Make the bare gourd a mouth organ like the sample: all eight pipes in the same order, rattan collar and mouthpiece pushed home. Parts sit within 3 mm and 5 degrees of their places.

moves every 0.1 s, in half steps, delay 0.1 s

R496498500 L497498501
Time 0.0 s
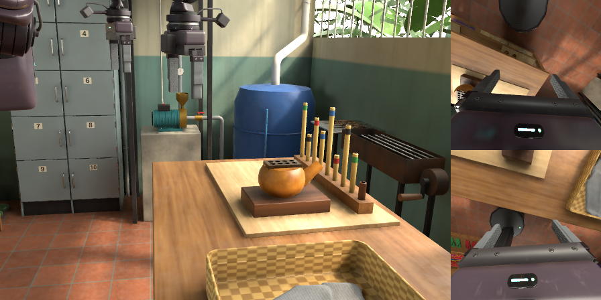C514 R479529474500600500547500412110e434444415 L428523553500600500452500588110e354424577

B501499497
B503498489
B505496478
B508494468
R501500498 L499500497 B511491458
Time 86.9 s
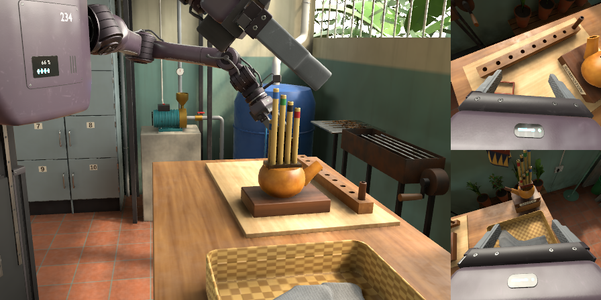C514 R524509360576565493491500400110e396450358 L549574570560577477464500407101e434506595

L510566566e543468493
L508556554e545476489
L505542538e540486489
L501520520e524490494
hold
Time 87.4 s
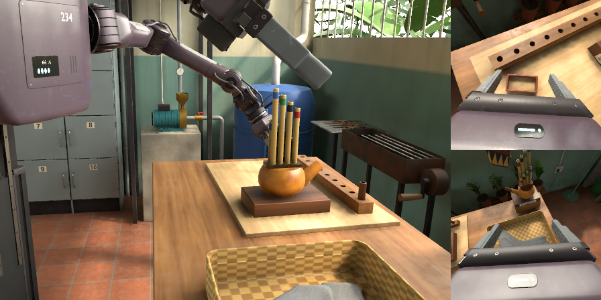C514 R524509360576565493491500400110e396450358 L552590586560577477464500407101e444499593

hold
L498496499
hold
hold
hold
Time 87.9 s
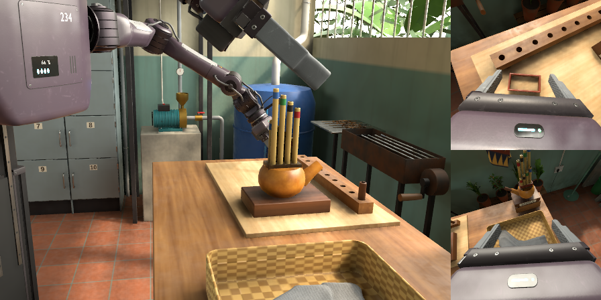C514 R524509360576565493491500400110e396450358 L552591587560577477464500407101e445498593

hold
L494496498
L495496496
L497496497
hold
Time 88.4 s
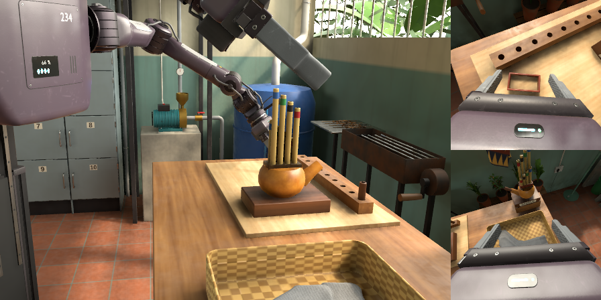C514 R524509360576565493491500400110e396450358 L552591586560577477464500407101e444498593

hold
L497518501
L497540501
L498546499
L498538499
L496520499
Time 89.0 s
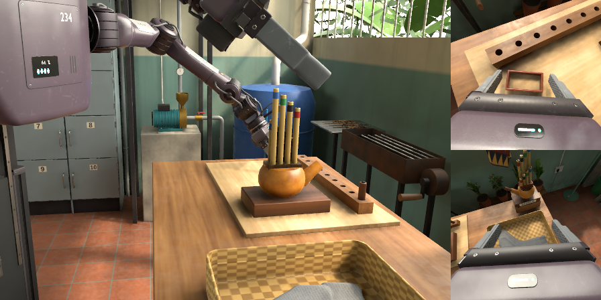C514 R524509360576565493491500400110e396450358 L552598587560577477464500407101e450498591

hold
hold
L498496499500500500460
L498498499500500500460
L498498499500500500460
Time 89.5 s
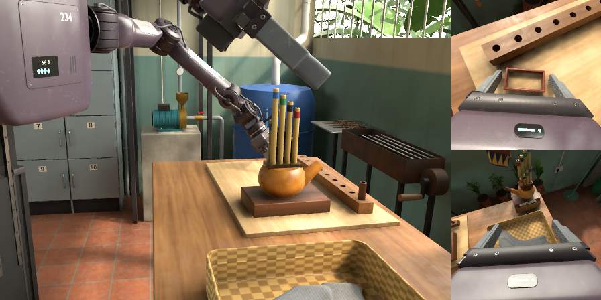C514 R524509360576565493491500400110e396450358 L552601587560577477464500407101e452499590

L498498499
hold
L498496499501500498460
L498496499501500498490
L496498499500500500490
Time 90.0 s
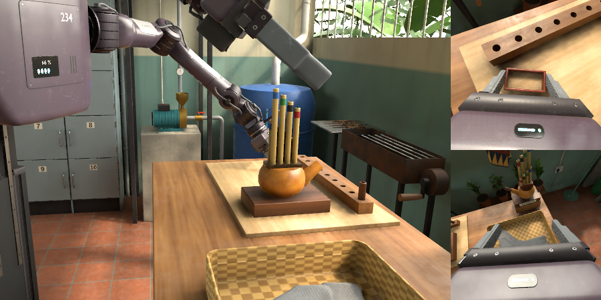C514 R524509360576565493491500400110e396450358 L552602587560577477464500407083e452499590

L496498499500500500490
hold
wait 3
L496470488
L492440476
L485422456
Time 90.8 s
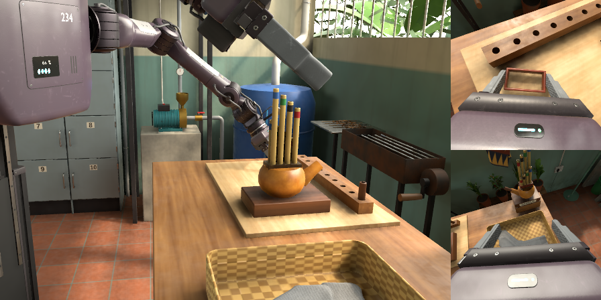C514 R524509360576565493491500400110e396450358 L551596584560576477464500407083e446498592

L480416435
L481416427500504500500
L482416427500508500500
L482414427499520502500
L482410429499530502500
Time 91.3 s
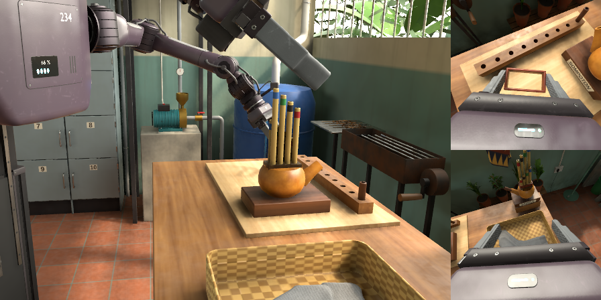C514 R524509360576565493491500400110e396450358 L547575567559576475460501408083e435498596

L485408432498536499500
L486406435498542499500
L487402438499546502500
L490400441499548502500
L491400439500548500500
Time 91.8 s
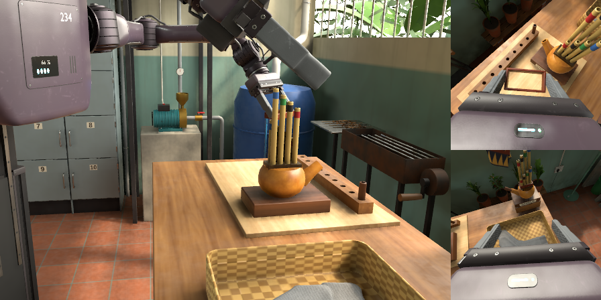C514 R524509360576565493491500400110e396450358 L543547549543577452426500433083e439496595

L492404435500548500500
L491412426499546502500
L491422416497544501500
L489438404500540500500
L485452396500534500500e561472463
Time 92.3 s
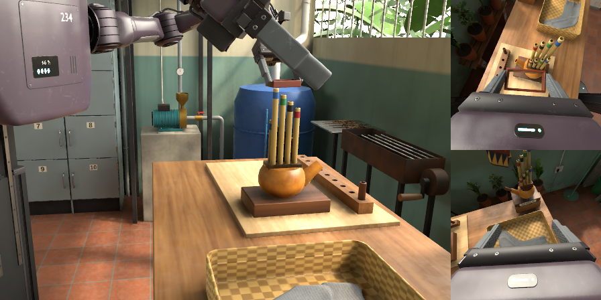C514 R524509360576565493491500400110e396450358 L541525528520577439405500469083e458492587

L485468392500522500500
L488480395498510499500
L488500419498504499500
L491510445
L495510474
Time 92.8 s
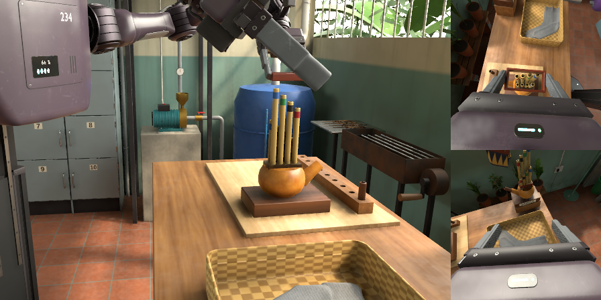C514 R524509360576565493491500400110e396450358 L539521505513577437402500480083e466488582

L498504493
hold
hold
hold
L498506499
L498516499
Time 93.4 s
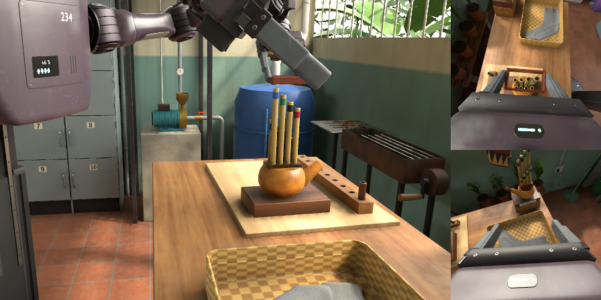C514 R524509360576565493491500400110e396450358 L539522503513576437402500480083e466489581

L498522499
L497528501
L496540500
L496554500
L498562499
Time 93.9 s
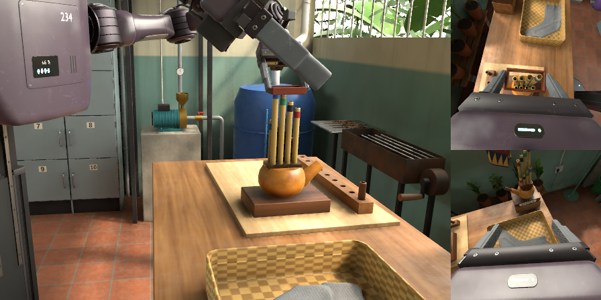C514 R524509360576565493491500400110e396450358 L539530503513576437402500480083e465491582

L498564499
L497564501
L497564501
L496564499
L496564499
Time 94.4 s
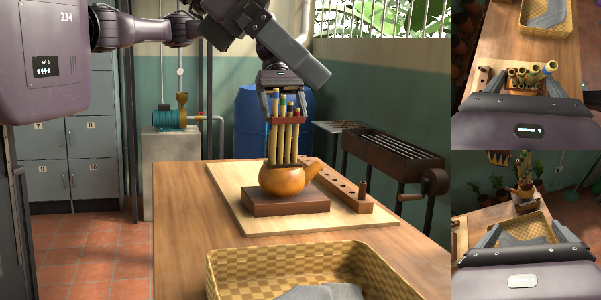C514 R524509360576565493491500400110e396450358 L539548503513576437402500480083e463494584

L496562499
L497562501
L497558501
L498550499
L498538499
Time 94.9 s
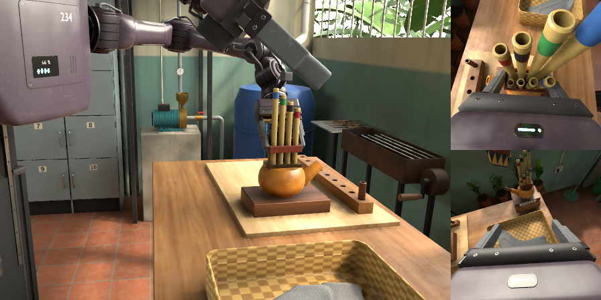C514 R524509360576565493491500400110e396450358 L539567503513576436402500480083e465498583

L496528500
L496514500
hold
hold
hold
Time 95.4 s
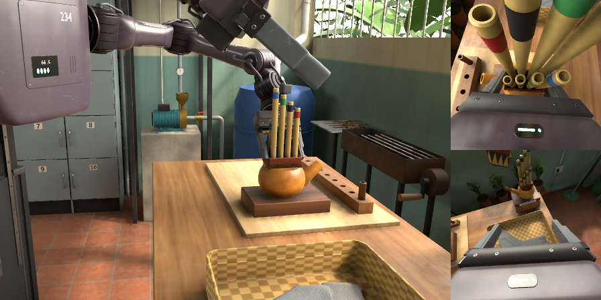C514 R524509360576565493491500400110e396450358 L539572503513576436402500480083e465499583

L498500499502500501513
L498498499
hold
hold
hold
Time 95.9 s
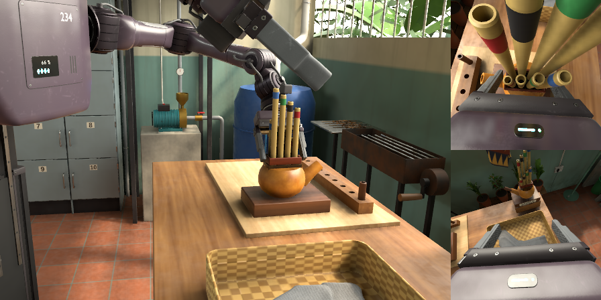C514 R524509360576565493491500400110e396450358 L539572503513577437402500480096e465499582

hold
hold
hold
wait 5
L493482523
L491464548
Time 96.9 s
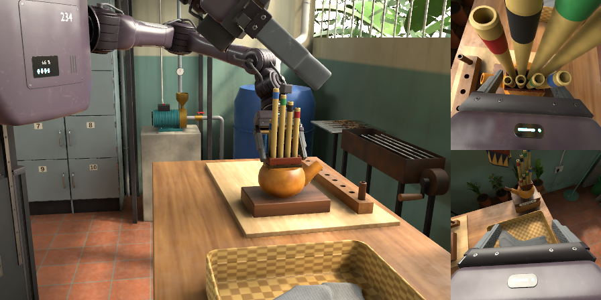C514 R524509360576565493491500400110e396450358 L539572503513577437402500480096e465499582

L502458563
L520462565
L551472553e529490481
L577488535500500500460
L591498513501500498460
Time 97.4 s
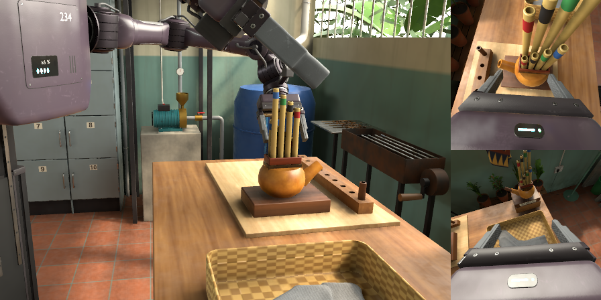C514 R523509360576564493491500400110e396450358 L544563518513576437402500480096e463496584

L592506494500500500460
L591502474491494496500
L589500461479486492460
L586498453472480489463
L583496450466480487500
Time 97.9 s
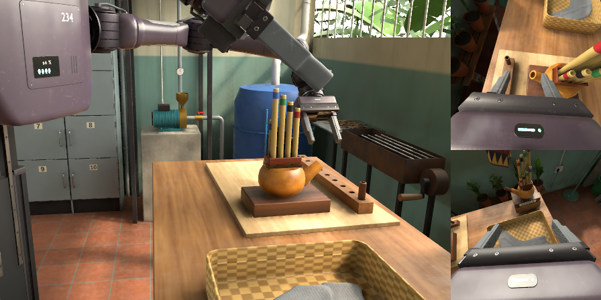C514 R524509360576565493491500400110e396450358 L570564515517571431403500476058e481498567

L567496457471482491500
L549498467481488495500
L527498480491492496500
L507498492497496497500
hold
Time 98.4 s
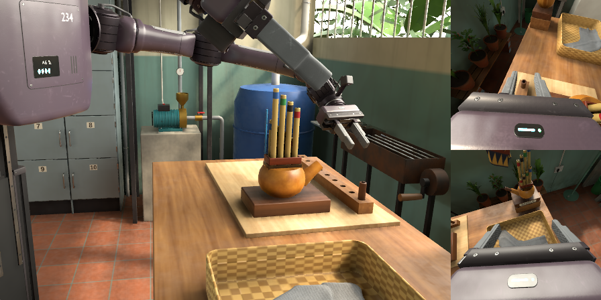C514 R524509360576565493491500400110e396450358 L587563505530554421407500464036e487506556

hold
hold
hold
hold
hold
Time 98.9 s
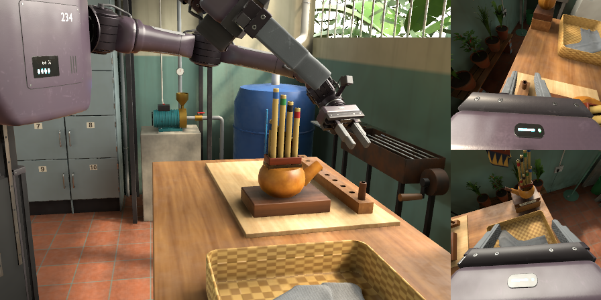C514 R524509360576565493491500400110e396450358 L587563505531553421407500463036e487506556

hold
L494496500
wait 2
L494498498
hold
R496504499 L496502499
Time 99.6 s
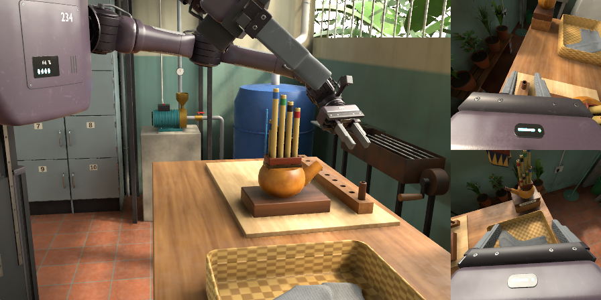C514 R524509360576565493491500400110e396450358 L587563505531553421407500463036e487506556

R496516500e506520500 L496514499e506518489
R496532499e506538500 L494530498e505536491
R498544499e508546501 L496544499e506544489
R498550499e509544499 L496550499e505546487
R498544499e508540501 L496542499e504542489
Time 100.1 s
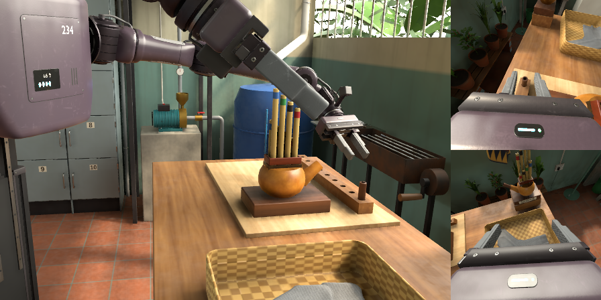C514 R524517360576565493491500400110e396456357 L587572505531553421407500463036e487512556

R496538499e506540502 L496536500e506540489
R496536500e506540502 L496534500e506540489
R496532500e506538502 L496530500e505538493
R498516499e505528504 L496514499e504524495
Re506510502
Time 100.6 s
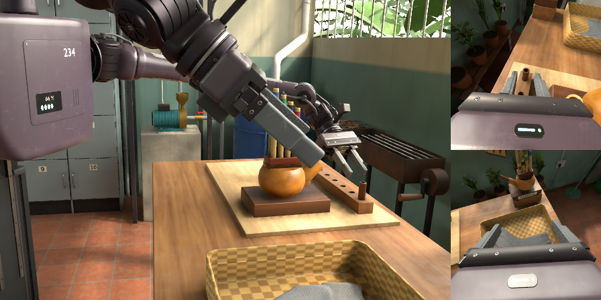C514 R524528360576565493491500400110e396469358 L587582505531553421407500463036e487525556

hold
hold
hold
L500512487
L505526476
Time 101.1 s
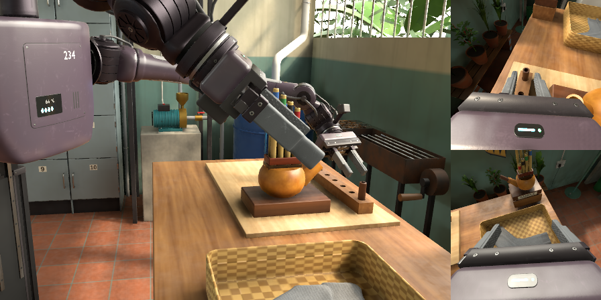C514 R524528360576565493491500400110e396468358 L587582505531553421407500463036e487524557

L505530470
L506528472
L504524478
L503518482500500500500
L500508489
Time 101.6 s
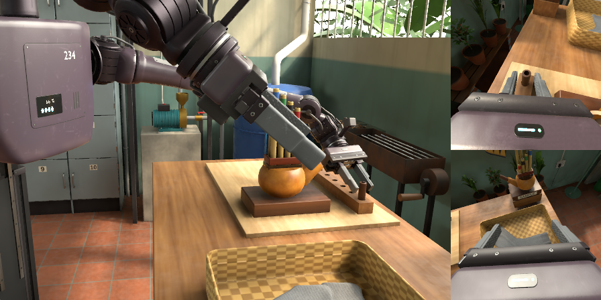C514 R524528360576565493491500400110e396468358 L589590498531553421407500463036e490528548

hold
L494498500
R496498500 L494498500500500500464
hold
L496498499
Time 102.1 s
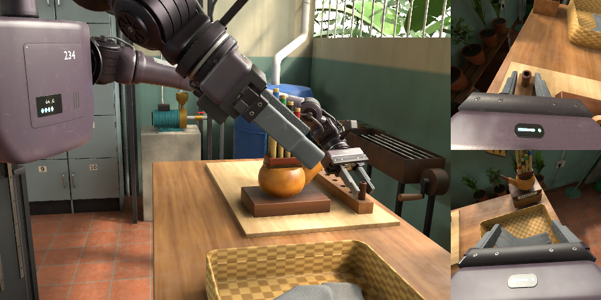C514 R524528360576565493491500400110e396468358 L590591497531553421407500463036e490529546

hold
hold
hold
hold
hold
L494478498
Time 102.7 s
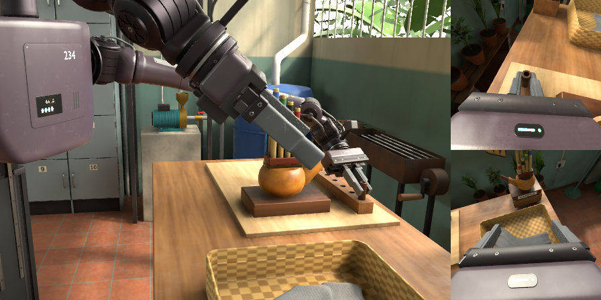C514 R524528360576565493491500400110e396468358 L590591497531553421407500463017e491529545

L494460498
L494450500501496503500
L493450502503490510500
L493454502507476522500
L489462500511464534500
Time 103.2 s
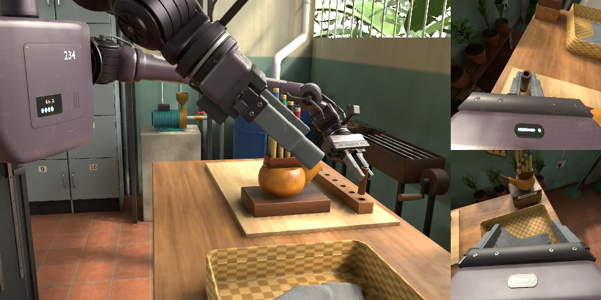C514 R524528360576565493491500400110e396468358 L590580497534558426411493454017e488523553

L485466501513460539500
L482470502513458539500
L480474501513458539500
L478478502513458539500
L475478504513458539500
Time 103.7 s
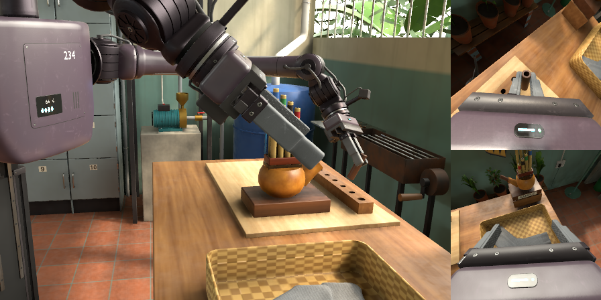C514 R524528360576565493491500400110e396468358 L586573498534577445439474425017e488517554

L471478502513460539500
L466478500514460537500
L463478501512460537500e517458438
L465478502510466531500e514458439
L471478502508474524500e510466444
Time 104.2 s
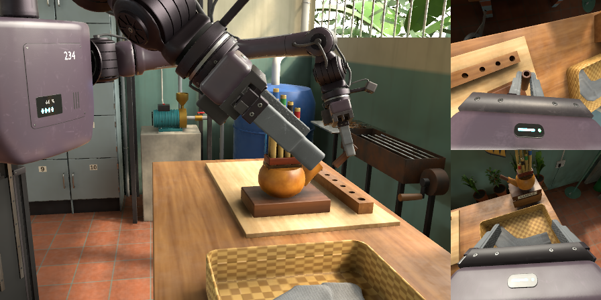C514 R524528360576565493491500400110e396469358 L579567498521592466483469406017e492508544

L481488499505484515500e506480462
L489496500e504492478
L494500500e503500486
Le502502488
hold
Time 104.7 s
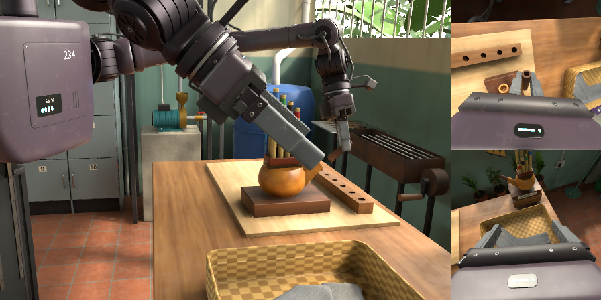C514 R524528360576565493491500400110e396468358 L576565498515594471495471404017e493503538

hold
hold
L497504520
L498508540e497494507
L498512546e494492515
L498510546e494494515
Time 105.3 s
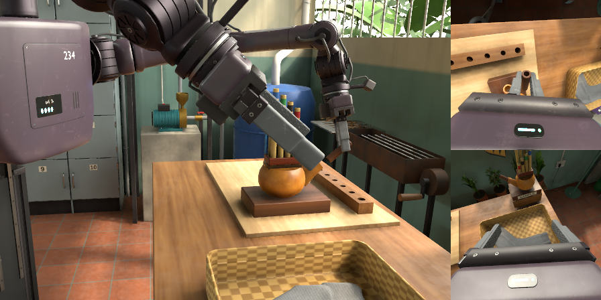C514 R524528360576565493491500400110e396469358 L576566502515594471495471404017e493502540

L496510539501500498500e497500514
L493512531e497502514
L487514517e494500515
L485510505e495502513
L483508500e498510510
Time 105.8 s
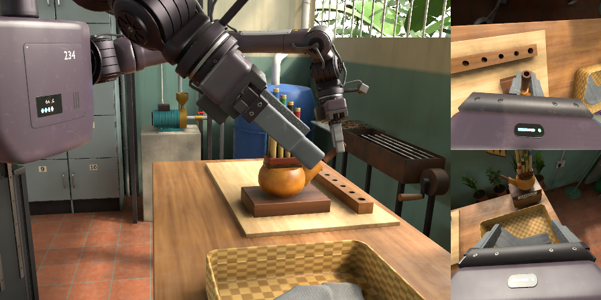C514 R524528360576565493491500400110e396469358 L576570512516594471494472404017e490501547

L482510497e499510508
L482510497
L482508496
L482510497
L480512497499500502500
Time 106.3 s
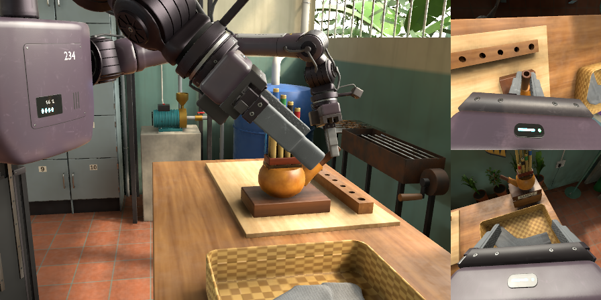C514 R524528360576565493491500400110e396469358 L572572511517594471494472404017e488503554

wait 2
L488508498
hold
L490508498
L490510498
L492514499
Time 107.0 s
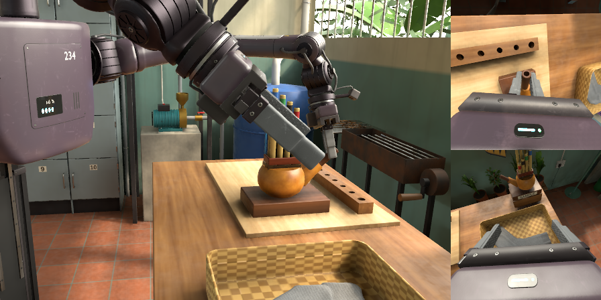C514 R524528360576565493491500400110e396469358 L571573511517594471495471404017e488503555

L490518498
L488520498
L484522496
L482520497
L480522497
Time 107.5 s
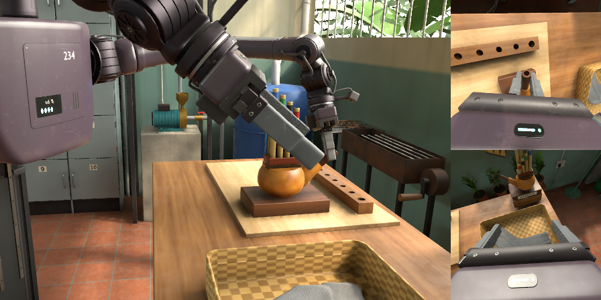C514 R524528360576565493491500400110e396469358 L570575510517594470495471404017e487504555

L478524496
L478522496
hold
hold
R498498499
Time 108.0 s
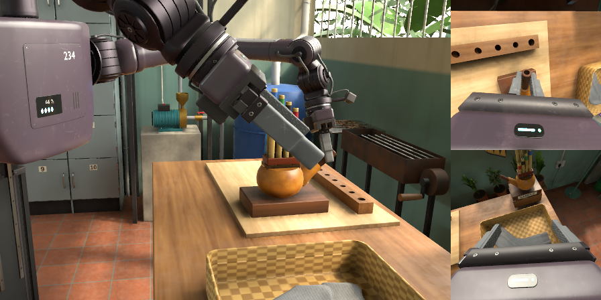C514 R524528360576565493491500400110e396469358 L569576510519594470495471405017e486505557

hold
L487516500501500503500
L487510500501500498500
L489506500501500496500
L492502499501498496500
L494498500500498496500
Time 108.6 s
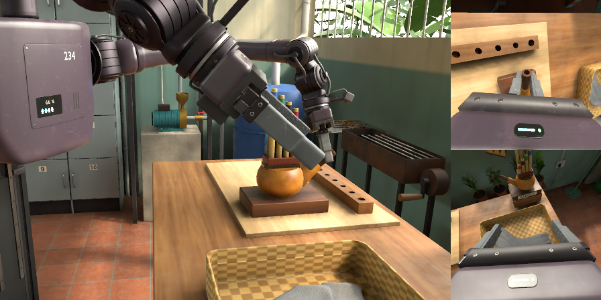C514 R524528360576565493491500400110e396469358 L569575510522593470495471404017e485505560

L496496500500500494500
L496496500500500496500
hold
hold
hold
R495498496
